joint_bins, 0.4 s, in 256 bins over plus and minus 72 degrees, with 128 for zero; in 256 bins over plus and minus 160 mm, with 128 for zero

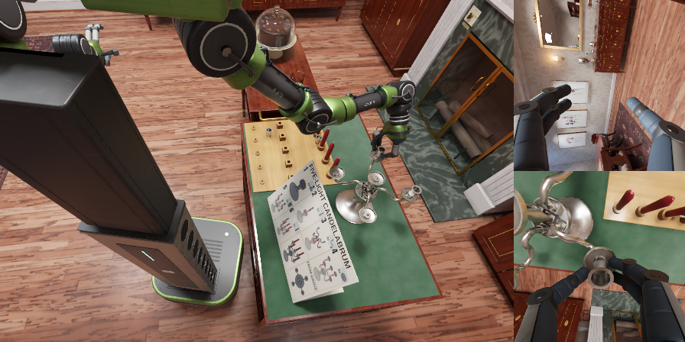R joints 60 35 54 -41 -93 -89, 307 -760 1019, -3 2 -100, 89 46 -1, 27, tips 0 -22 144, 12 21 146, -12 21 147. L joints 14 -19 140 0 -81 0, 501 326 1233, 95 24 -18, -17 -4 -98, 80, tips 0 49 146, 12 -48 147, -12 -48 147. Torso joints 824. Base. Camera -347 -345 1817, 53 5 -85, 12 -99 2

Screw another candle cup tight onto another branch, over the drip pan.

128 128 128 128 128 128 39 128 132 127 128 124 127 128 124 126 128 128 128 128 128 128 162 128 128 128 128 128 128 128 128 128 128 128 128 128
